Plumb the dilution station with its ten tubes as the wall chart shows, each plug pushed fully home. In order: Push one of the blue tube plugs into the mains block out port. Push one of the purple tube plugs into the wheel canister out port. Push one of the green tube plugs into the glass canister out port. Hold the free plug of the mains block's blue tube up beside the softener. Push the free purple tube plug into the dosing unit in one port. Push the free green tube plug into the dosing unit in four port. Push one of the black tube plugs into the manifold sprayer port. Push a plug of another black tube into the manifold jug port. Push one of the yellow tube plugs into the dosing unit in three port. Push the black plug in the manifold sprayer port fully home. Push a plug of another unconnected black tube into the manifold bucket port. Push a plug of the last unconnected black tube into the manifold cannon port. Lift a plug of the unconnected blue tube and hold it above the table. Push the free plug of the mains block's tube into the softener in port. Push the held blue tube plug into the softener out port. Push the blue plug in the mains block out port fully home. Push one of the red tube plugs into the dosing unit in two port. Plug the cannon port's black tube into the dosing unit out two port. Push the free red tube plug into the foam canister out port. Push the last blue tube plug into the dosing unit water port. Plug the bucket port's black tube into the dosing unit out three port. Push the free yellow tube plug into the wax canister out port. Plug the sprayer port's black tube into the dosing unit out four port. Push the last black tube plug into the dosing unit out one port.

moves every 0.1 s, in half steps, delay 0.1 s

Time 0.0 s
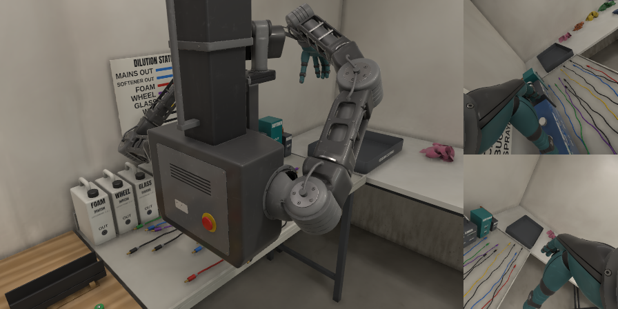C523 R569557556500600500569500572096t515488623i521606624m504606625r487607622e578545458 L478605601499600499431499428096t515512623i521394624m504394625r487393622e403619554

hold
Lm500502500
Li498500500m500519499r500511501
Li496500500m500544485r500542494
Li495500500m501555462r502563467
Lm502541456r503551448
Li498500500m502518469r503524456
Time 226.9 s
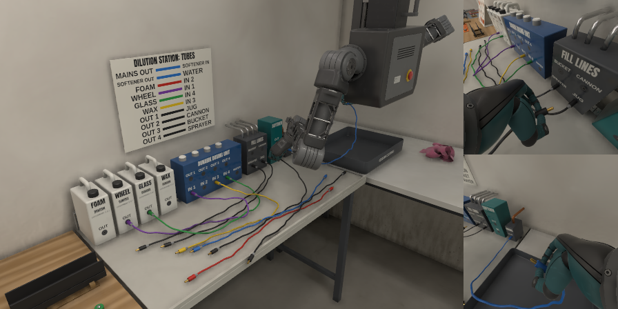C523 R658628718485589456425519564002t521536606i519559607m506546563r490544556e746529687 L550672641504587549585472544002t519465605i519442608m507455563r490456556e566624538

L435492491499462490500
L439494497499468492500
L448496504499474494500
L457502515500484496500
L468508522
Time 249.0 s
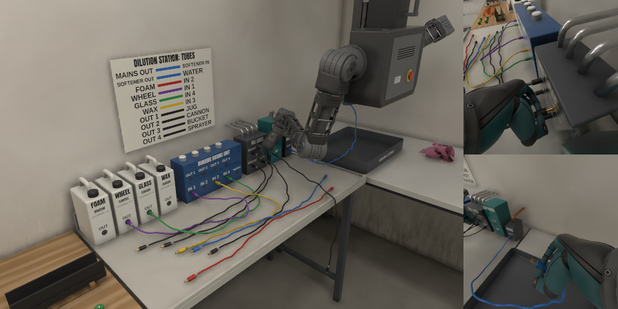C523 R658628718485589456425519564002t520536606i518559608m506546563r490544556e746529687 L540671661496587549566465566001t518465605i519442607m507454563r489456556e575628566

Lt504481489
hold
L496498500
L502502496
L503504494
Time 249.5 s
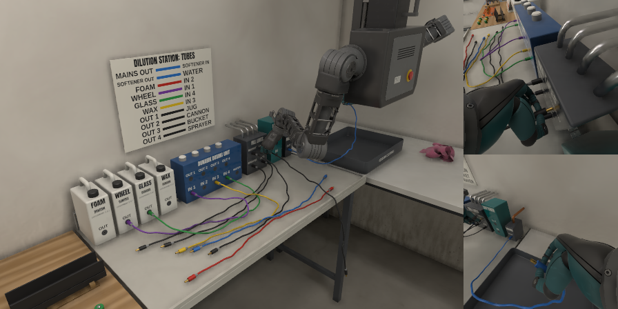C523 R658628718485589456425519564002t520536606i518559608m506546563r490544556e746529687 L540671661496587550566465566001t518465605i519443607m507454563r489456556e575628565

L504506496t504482490i504516489
L498506500t503487493i503513492m500500499r500500499
L493504507t502491496i502509495
L491500509t501493497i501508496
Lt502491496i502509495
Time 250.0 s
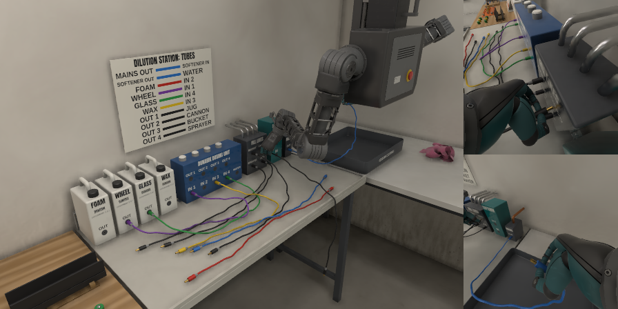C523 R658628718485589456425519564002t520536606i518559608m506546563r490544556e746529687 L540673661496587549566465566001t520465605i518443607m507454562r489456555e575628565

Lt502489495i502511494m500500501r500500501
Lt503487493i503513492
Lt502485492i503514491
Lt503483491i504516490
Lt503481490i504517489
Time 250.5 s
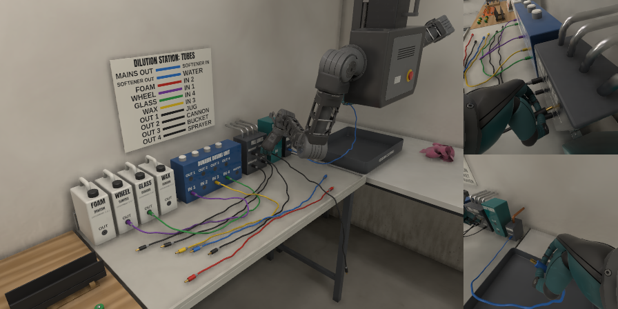C523 R658628718485589456425519564002t520536606i518559608m506546563r490544556e746529687 L540673661496587549566465566001t519465605i519443607m507454563r489456556e575628565

hold
hold
L500498500
L506498495
L511498491
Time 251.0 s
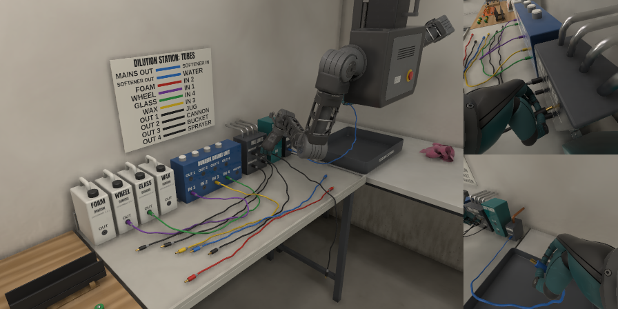C523 R658628718485589456425519564002t520536606i518559608m506546563r490544556e746529687 L540673661496587550566465566001t519464605i518442607m507454563r489456556e575628565

L513500487t502486492i503515491
Lt501490495i502511494m500500499r500500499
L502500498t501493497i502508496
hold
hold
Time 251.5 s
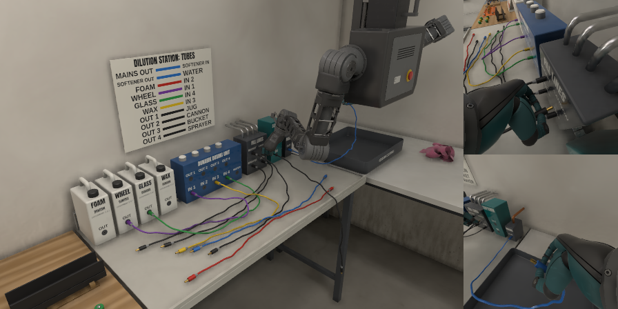C523 R658628718485589456425519564002t520536606i518559608m506546563r490544556e746529687 L542672659496587550566465566001t520465605i518442607m507454562r489456555e577628563

hold
hold
hold
hold
hold
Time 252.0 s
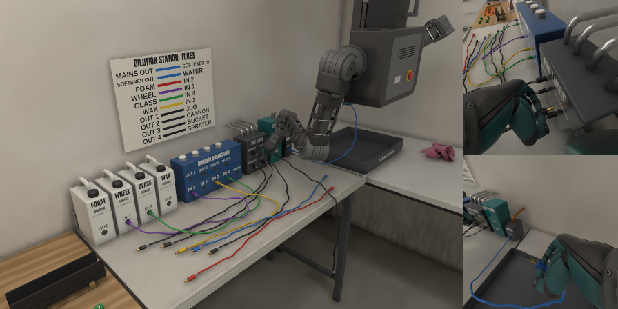C523 R658628718485589456425519564002t520536606i518559608m506546563r490544556e746529687 L542672659496587550566465566002t520465606i520442607m507454562r489456555e577628563

hold
hold
hold
L497500506
L493500513
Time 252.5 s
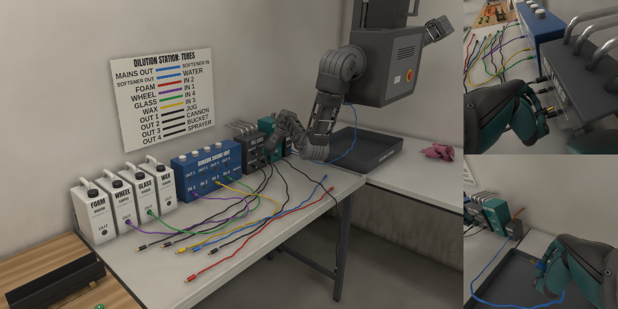C523 R658628718485589456425519564002t520536606i518559608m506546563r490544556e746529687 L542672659496587550566465566002t520465606i520442607m507454562r489456555e577628563

L490500515
L489500513
L493500507
Lt502490495i501511494m500501501r500500501
Lt502488494i501512492
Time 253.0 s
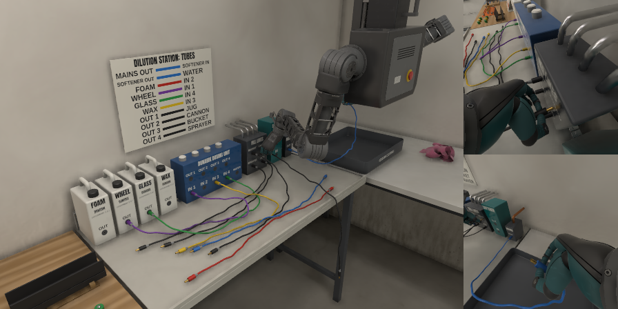C523 R658628718485589456425519564002t520536606i518559608m506546563r490544556e746529687 L540673661496587549566465566002t519465606i520442607m507454562r489456555e576628566

Lt503486493i502514491
Lt503484491i502516489
Lt504482490i502518488
Lt504481489
hold
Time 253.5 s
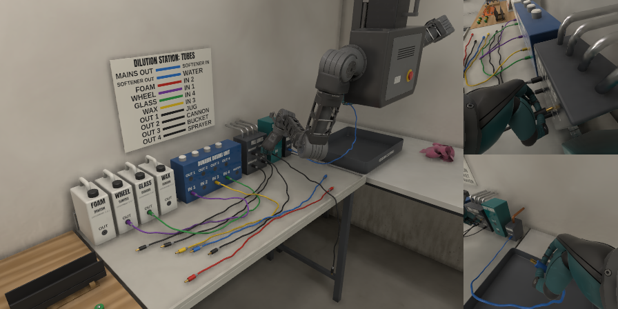C523 R658628718485589456425519564002t520536606i518559608m506546563r490544556e746529687 L540673662496587549566465566001t518465605i519443607m507455563r489456556e576628566

hold
L498502498e493498495
L499506494
L497512494
L498516498t502485492i503514491
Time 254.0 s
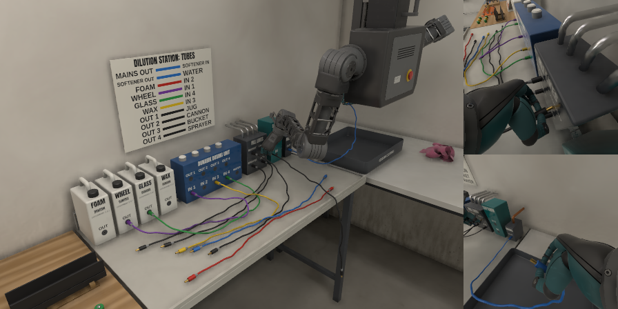C523 R657628718485589456425519564002t520536606i518559608m506546563r490544556e746529687 L540673661496587550566465566000t520465605i519443607m507455563r489456556e575627565

L496508502t501490495i502510494m500499499r500500499
L496496504t501493497i501508496
L498490502t501492496i502509495
L498490504t501489495i502511494
L498490504t502487493i503513492m500500501r500500501
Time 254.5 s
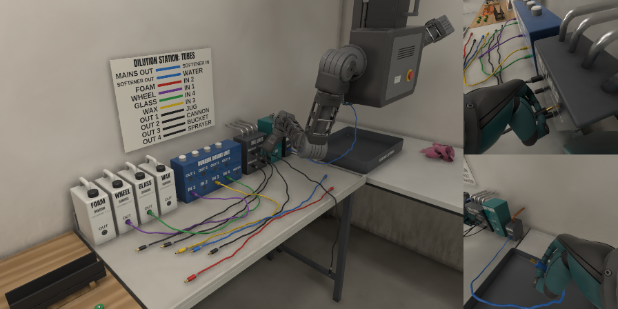C523 R658628718485589456425519564002t520536606i518559608m506546563r490544556e746529687 L540675661496587549566465566002t520465606i518442607m507454562r489456555e575628565

L498488504t502485492i503514491
L498488504t503483490i504516489
L498488504t502481489i504518488
L498488504
L498488504t502480489i504519487
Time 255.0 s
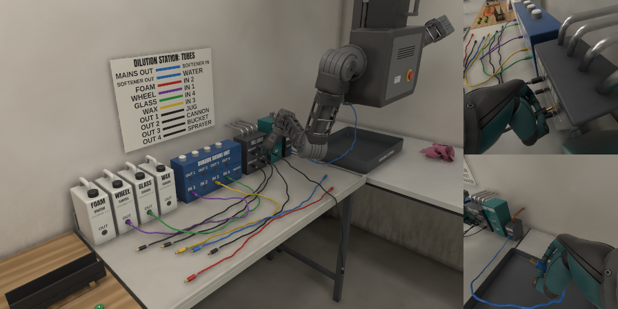C523 R658628718485589456425519564002t520536606i518559608m506546563r490544556e746529687 L540672661496587549566465566001t520464605i518442607m507454563r489456556e575627565

L498494504t502482490i504518489
L496500502i504518488
L492506503t502481488i504520486
L492508503
hold
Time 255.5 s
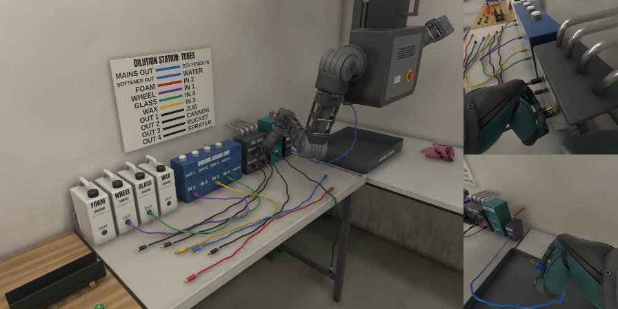C523 R658628718485589456425519564002t520536606i518559608m506546563r490544556e746529687 L540672662496587550566465566001t519464606i519442608m507454563r489456556e575627566

hold
hold
hold
hold
L492494503
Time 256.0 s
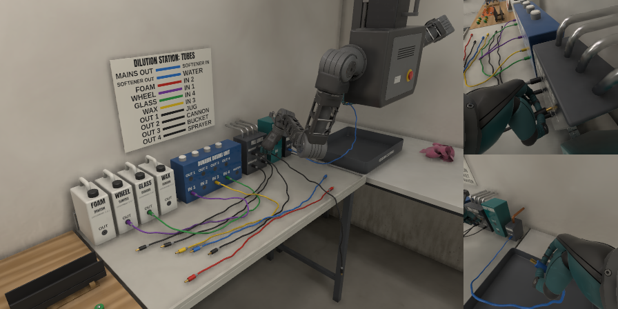C523 R658628718485589456425519564002t520536606i518559608m506546563r490544556e746529687 L540672662496587550566465566001t519464606i519443608m507454563r489456556e575627566

L488488503
L485486510
L482488516
L482490518
L482492518
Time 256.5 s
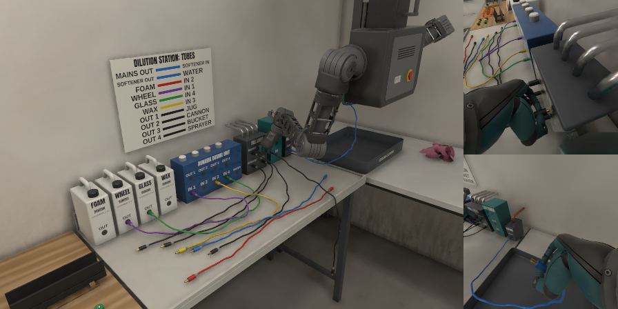C523 R658629718485589456425519564002t520536606i518559608m506546563r490544556e746529687 L538671663496587549566466567001t517464606i519442608m507454563r489456556e574627568

L480490520
L478490523t504480487i504520486
L480490520
L480488520
L480488520
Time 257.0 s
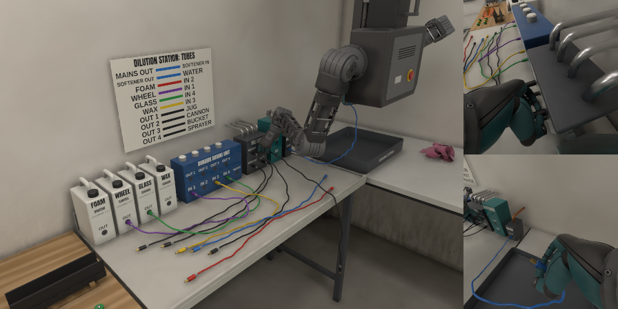C523 R658629718485589456425519564002t520536606i518559608m506546563r490544556e746529687 L537671664496587549566466567001t516464606i518442608m507454563r489456556e574626570

hold
hold
hold
hold
hold
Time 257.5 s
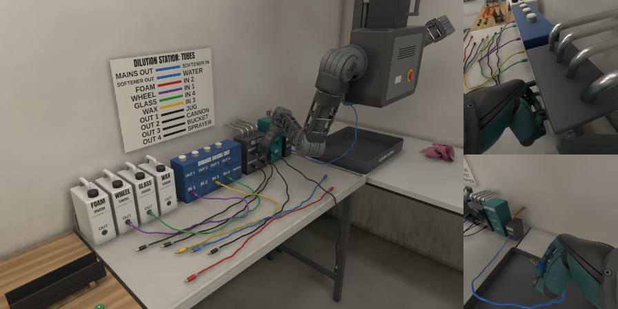C523 R658629718485589456425519564002t520536606i518559608m506546563r490544556e746529687 L537671664496587549566466567001t514464605i518442608m507454563r489456556e574626570

hold
hold
hold
hold
hold
